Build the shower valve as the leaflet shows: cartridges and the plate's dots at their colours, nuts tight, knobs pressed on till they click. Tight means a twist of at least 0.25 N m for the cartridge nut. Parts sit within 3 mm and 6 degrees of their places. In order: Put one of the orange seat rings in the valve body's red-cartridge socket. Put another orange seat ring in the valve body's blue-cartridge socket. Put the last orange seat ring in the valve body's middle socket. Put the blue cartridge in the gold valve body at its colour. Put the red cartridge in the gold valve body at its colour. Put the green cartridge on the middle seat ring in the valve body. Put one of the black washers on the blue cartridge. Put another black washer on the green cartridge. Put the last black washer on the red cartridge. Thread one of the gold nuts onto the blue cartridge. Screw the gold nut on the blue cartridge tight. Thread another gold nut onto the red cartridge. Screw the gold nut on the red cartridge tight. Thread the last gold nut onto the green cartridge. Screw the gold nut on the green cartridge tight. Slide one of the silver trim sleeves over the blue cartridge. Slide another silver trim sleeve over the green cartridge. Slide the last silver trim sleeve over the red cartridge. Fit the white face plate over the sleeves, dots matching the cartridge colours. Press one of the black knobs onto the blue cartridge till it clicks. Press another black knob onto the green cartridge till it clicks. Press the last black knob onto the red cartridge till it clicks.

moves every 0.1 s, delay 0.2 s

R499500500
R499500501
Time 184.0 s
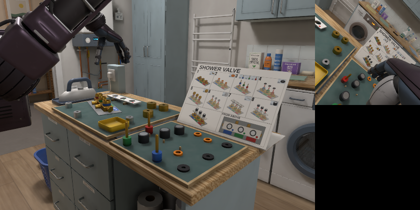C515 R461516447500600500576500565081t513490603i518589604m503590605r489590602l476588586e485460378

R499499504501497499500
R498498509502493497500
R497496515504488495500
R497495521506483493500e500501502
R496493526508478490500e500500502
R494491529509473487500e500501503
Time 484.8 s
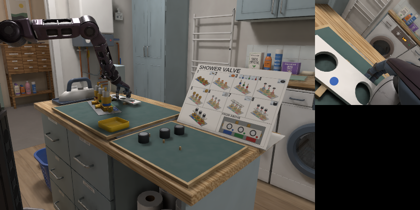C515 R448583592500600500573500569053t513506605i520571605m505572605r492534554l482533549e418486537

Rt501524497i499487499m499489498l501500498
Ri499487499m500488498r500500498l501500498
Rr500500498
Rr500500498l500500498
hold
Rr499500498l500500498
hold
Rr500500498l500501498
R498499499500499500500
hold
Rr500501499l500501499
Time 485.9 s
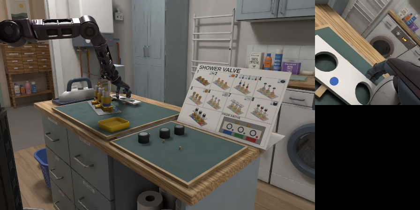C515 R448583592500600500573500569053t513506605i520571605m505571605r492533549l482533544e418486537

hold
hold
R499489499
R499477499r499501499l500501500
R499461500
R498451499
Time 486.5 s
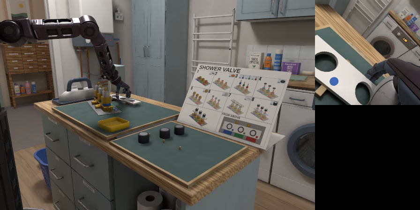C515 R448581592500600500572500569053t513506605i520571605m505571605r492534548l482534543e418482537

R496445497
R494447493500502500500
R491457489500510500500e476457506
R488471487500519500500e474466513
R487483487499529500500e471475524
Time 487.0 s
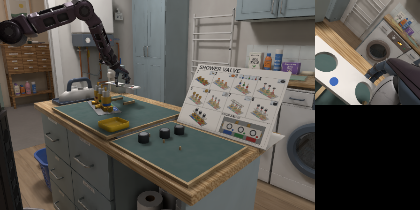C515 R447558590500600501573499568053t512506605i520571605m505571605r491535547l482535543e409459537

R487489488499537500500
R487493487499541500500e470489532
R485496485500542500500e481495521
R484498483500541501500e490499512
R484499481500542501500
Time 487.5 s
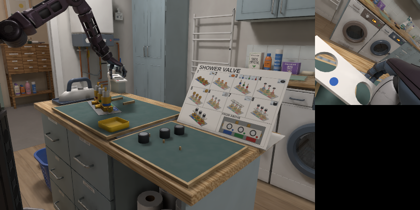C515 R441550584501600500598499518053t512506605i520571605m505571605r491535547l482535543e396450549

R483500481499541501500
R482501481499541500500
R482501481499541500500
R483501481500542501500
R485501484500542501500
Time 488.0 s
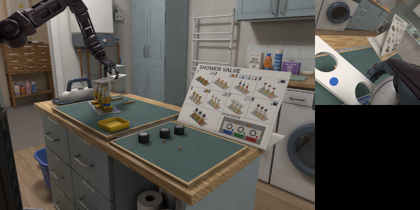C515 R433550575501600500587500450053t512506605i520571605m505571605r491535547l482535543e394451552

R487501486500542501500
R490501490499541501500e507513503
R492501492500542500500e506514505
R494500494500541500500e508514502
R495500494500541500500e512514498
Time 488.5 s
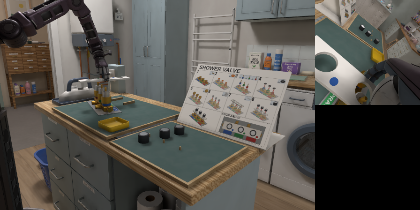C515 R427551568500600500533500405053t512506605i520571605m505571605r491535547l482535543e397456553

R495500494500541501500e511513498
R495500495500541501500e510512497
R496499496500540500500
R496499496500540500500
R496500496500540500500
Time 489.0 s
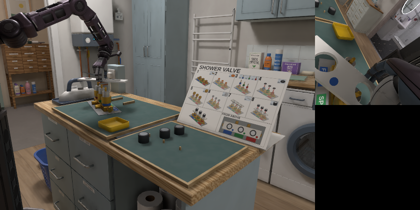C515 R425551566500600500462500408053t512506605i520571605m505571605r491535547l482535543e402461552

R496500496500538500500
R497499496500533500500
R497499497500525500500
R498499499500514500500
hold
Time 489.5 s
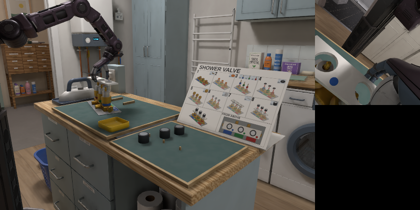C515 R424551564500600500414500448053t512506605i520571605m505571605r491535547l482535543e407462545

R499499500
hold
hold
R499504499500501500500
R499509500
R500512500
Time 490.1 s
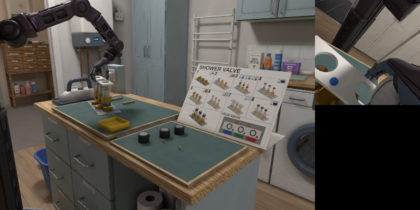C515 R424551564500600500411500455053t512506605i520571605m505571605r491535547l482535543e408463545

R500512500
R499514499
R498515500
R498515500
R499513500501500500500
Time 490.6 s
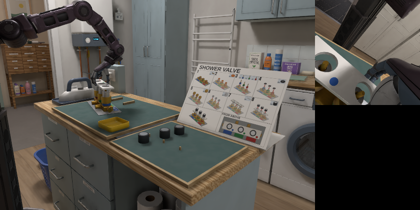C515 R424558564500600500410500456053t512506605i520571605m505571605r491535547l482535543e410468545

R499513499e503512502
R499513499e502512504
R499512499e503512502
R499510500
R499506500
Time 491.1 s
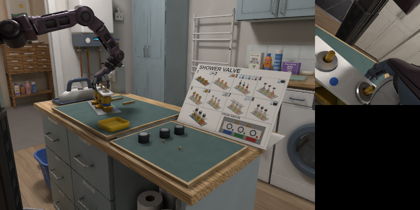C515 R424565564500600500410500456053t512506605i520571605m505571605r491535547l482535543e411474546

hold
hold
hold
hold
Rt501521498i500489500m499491499r500501500
Rt500509500i500496500m500496500
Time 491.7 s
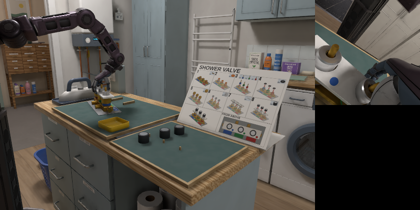C515 R424567564500600500410500456054t512505605i520572605m505572605r491536547l482535543e412475546

Rt500499500i500501500m500501500r500499500
Rt500497500i500503500m500502500r500499500
Rt500496500i500505500m500504500
Rt500493500i500509500m500508500r500500502l500498502
Rt500495500i500506500m500507500r500499503l500499502
Rm500504500l500498505
Rr500499505l500500503
R499498500500493500500t500501500l500500502
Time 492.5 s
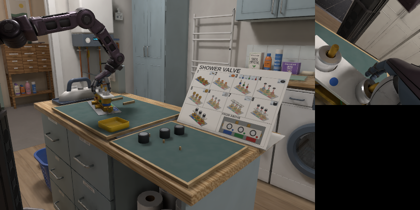C515 R424567564500600500410500456070t512498605i520580605m505580605r491534550l482534545e412475546

R499495500500483500500l501500501
R499491500500473500500r500500502l500500501
R498488499500466499500
R498486499500462499500l500500501
R498486500500461500500l501500501
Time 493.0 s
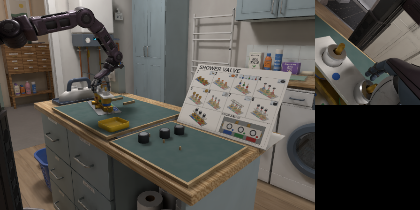C515 R424565564500600501429500430069t512499605i520580605m505580605r492533555l481533548e409472549

R499486500499461500500e484483512
R499487500500462500500e483481511
R499487499500462500500l500500501
R499487499500462499500
R499486499500461499500
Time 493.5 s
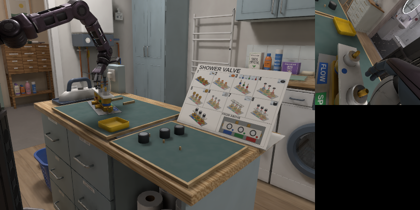C515 R424558564499600500489500401069t512499605i520580605m505580605r492533555l482533549e401462554

R499486500500461500500l500499501
R499487499500462500500
R499487499500463500500e494481488
R499489499500468499500e503485482
R499491500500474499500e507490482
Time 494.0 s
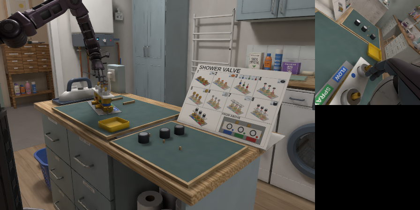C515 R424552564500600500553500415069t512499605i520580605m505580605r492533555l482533550e394451553

R500495499500485500500e505495489
R499498500e503499495
R499499500500499500500e501501499
Re501501500
hold
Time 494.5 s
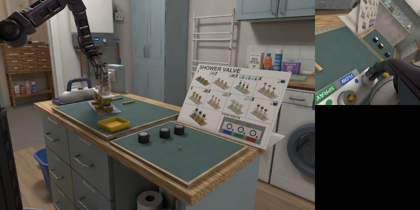C515 R424549564499600500572501431069t512499605i520580605m505580605r492533555l482532550e396448547

hold
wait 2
B496498500
B487493500
B475487500
R502500496 B464481500
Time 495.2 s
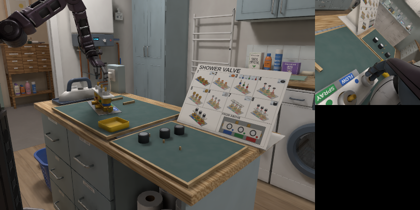C515 R424549564500600500572500431069t512499605i520580605m505580605r492533555l482532550e397448546

B455477499
B448473499
B443470500
B441469500
B440469500
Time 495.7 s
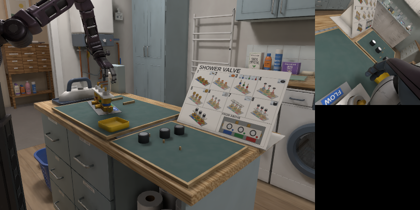C515 R442550546500600500572500430069t512499605i520580605m505580605r492533555l482532550e416448526

B444471499
B448473499
B455477500
B464481500
B473486500
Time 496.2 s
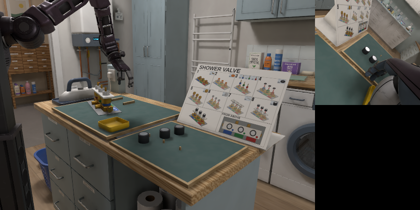C515 R465549521500600501572501430069t512499605i520580605m505580605r492533555l482532550e438448503

B485492500
hold
hold
hold
hold
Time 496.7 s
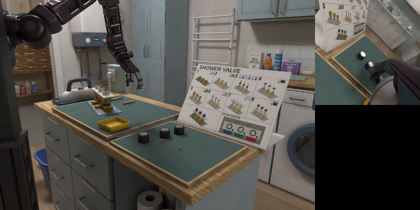C515 R472549514500600500572500430069t512499605i520580605m505580605r492533555l482532550e443448497

hold
hold
hold
hold
R504502492t500504500i500495500m500495500
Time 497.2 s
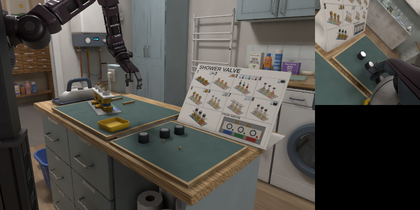C515 R472549514500600500572500430069t512499605i520580605m505580605r492533555l482532550e444448497

R511506482
R520511470t500504500m500495500
R526514463t500503500i500496500m500496500
R530516458t501500500i500499500m500499500
R531517455t500506500i499496500m500497500r500501500l501500499
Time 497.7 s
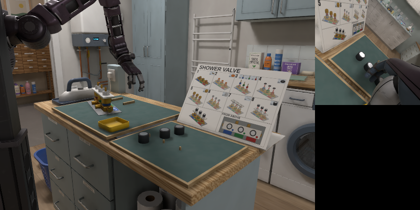C515 R478553506500600500572501430060t512503605i520575605m505575605r492533555l482532550e447449493

R531517454t500502500i500499500m500499500l501500500
R531517454t500507500i500496500m500496500l500500499
R531517454t500499500i500501500m500499500
R531516455t500499500i500501500m500501500
R530517457m500502500
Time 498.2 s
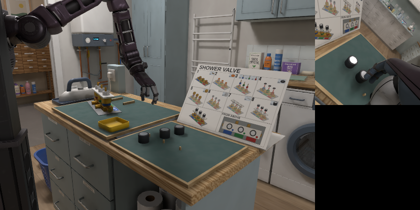C515 R493562483499600500572501430051t513508605i520571605m505572605r492534555l482533550e455456489

R527519462m500501500l501500501
R518520474
R508519487
R501512497
R499505500
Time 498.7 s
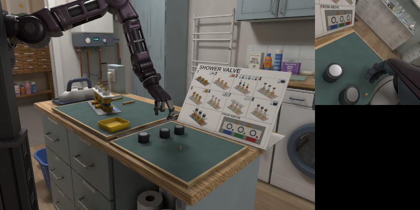C515 R506571465499600500572501430054t513506605i520573605m505573605r492534555l482532550e462467485

hold
hold
R499506500499500499500
R499513499
R499519499
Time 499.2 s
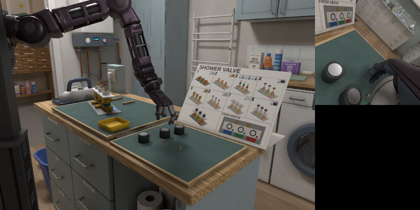C515 R507574465500600500572500430054t513506605i520573605m505573605r492534555l482532550e462469485

R499521500
R499520500
R498515500
R498508500
R498503500
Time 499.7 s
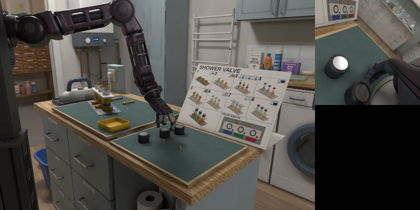C515 R507583465500600499572499430054t513506605i520573605m505573605r492534555l482532550e466477484

hold
Rt500504500i500494500m500494500
R499499500t500510500i500488500m500488500
Rt500511500m500488500
Rt500510500i500495500m500495500
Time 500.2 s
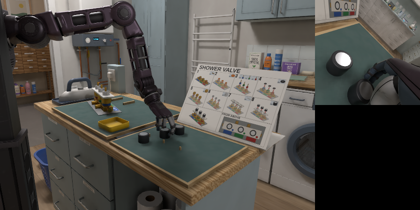C515 R507585465500600499572499430050t513508605i520570605m505570605r492534555l482532550e466478484

Rt500500499
Rt501509498i499495499m500495498r500500499l500500499
Rt501518496i499489498m500490497r500500497l500500498
Rt502525494i499487497m500487496
Rl501500498
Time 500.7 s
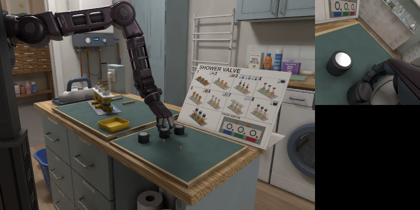C515 R507584465500600499572499430036t513514604i520563605m505563605r492534555l482533550e466478484

Rt502526493i498486497m499487496r500500498l501500498
Rr500500498
Rr500500498l500500498
Rm500487496r500500498l500500498
hold
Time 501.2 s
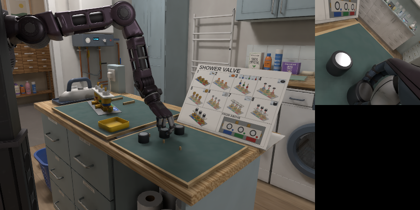C515 R507584465500600499572499430034t513515604i520562605m505561605r492534551l483533547e466478484

R498494500r500500498l500501498
R498485501
R494473505
R488463512r500501499l500501499
R478462522e482464511
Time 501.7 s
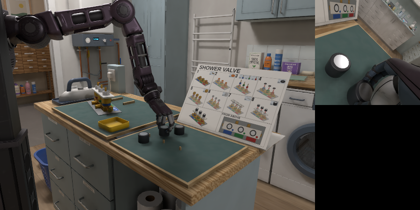C515 R506579466500600499572499430034t513515604i520562605m505561605r492534549l482533544e464473484

R469470532e481468512
R464479538
R462484541t501526493r499501499l500501499
R462485541
R461485541
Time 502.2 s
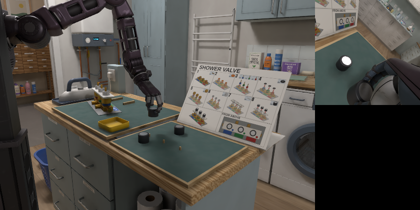C515 R492565481501600499572499430034t513515604i520562605m505561605r492535548l482534543e456458489

R461485541
R461486541
R462486541
R462486541e489496513
R462485541e488497515
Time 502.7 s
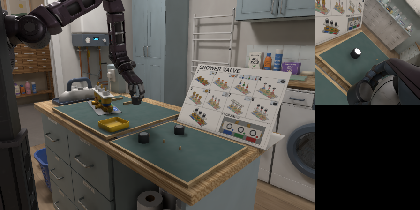C515 R473558501501600499572499430034t512515604i520562605m505561605r491536547l482535543e450453493

R462485541e487499516
R462485542e486501517
R462486541e485502519
R462486541e482501521
R462486541501501500500
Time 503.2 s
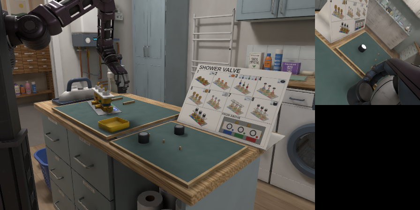C515 R455551522501600499572499430034t512515604i520562605m505561605r491536547l482535543e442452502

R464486540501506500500
R467486536501512500500
R472490530501516501500
R478494523501517501500
R485502515500514501500
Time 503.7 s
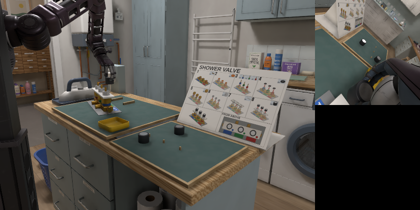C515 R438544541501600500561499421034t512515604i520562605m505561605r491536547l482535543e432454513

R491510509500508500500
R495512504
hold
R499501499
hold
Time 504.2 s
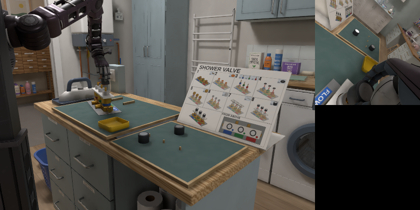C515 R434548546501600499551499414034t512515604i520562605m505561605r491536547l482535543e428459518

hold
hold
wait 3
R500505498
R500510498501500500500
R500513498
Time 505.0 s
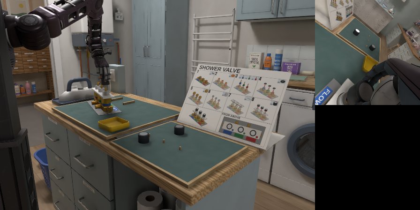C515 R434548546501600499551499414034t512515604i520562605m505561605r491536547l482535543e428459518

R500513499
R499512499
R499510499
R499508499
R500506499
